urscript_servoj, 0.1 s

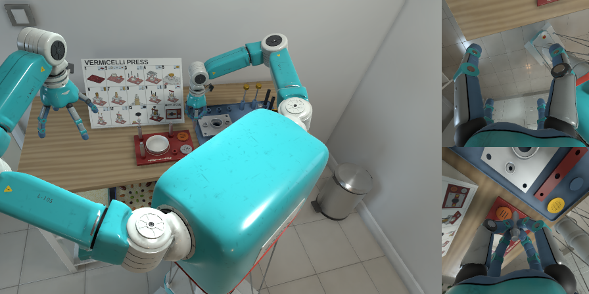R joints 86 65 -94 106 -86 69 99, 449 -276 146, 1 0 -100, -74 67 0, 10, tips 0 -13 123, 12 0 123, 0 11 123, -12 0 123. L joints 98 57 -60 93 -72 109 -28, 449 206 410, 0 0 -100, 0 -100 0, 126, tips 0 73 123, 73 0 123, 0 -73 123, -73 0 123. Torso joints 484. Base. Camera -186 401 973, 39 -56 -73, -73 -67 12
servoj([1.5037, 1.1350, -1.6461, 1.8517, -1.5021, 1.1994, 1.7258]) # right
rq_move(234) # right
set_thumb([0.000, -0.013, 0.123]) # right
set_index([0.012, 0.000, 0.123]) # right
set_middle([0.000, 0.011, 0.123]) # right
set_ring([-0.012, 0.000, 0.123]) # right
servoj([1.7096, 0.9872, -1.0470, 1.6187, -1.2523, 1.9046, -0.4866]) # left
rq_move(0) # left
set_thumb([0.000, 0.073, 0.123]) # left
set_index([0.073, 0.000, 0.123]) # left
set_middle([0.000, -0.073, 0.123]) # left
set_ring([-0.073, 0.000, 0.123]) # left
set_torso([0.484])
set_base([0.000, 0.000, 0.0000])

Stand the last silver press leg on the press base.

servoj([1.5266, 1.0128, -1.6353, 1.8608, -1.5192, 1.2083, 1.8653]) # right
rq_move(255) # right
set_thumb([0.000, -0.002, 0.117]) # right
set_index([-0.006, 0.000, 0.113]) # right
set_middle([0.000, -0.004, 0.113]) # right
set_ring([0.006, 0.000, 0.113]) # right
servoj([1.7080, 0.9878, -1.0472, 1.6207, -1.2527, 1.9034, -0.4861]) # left
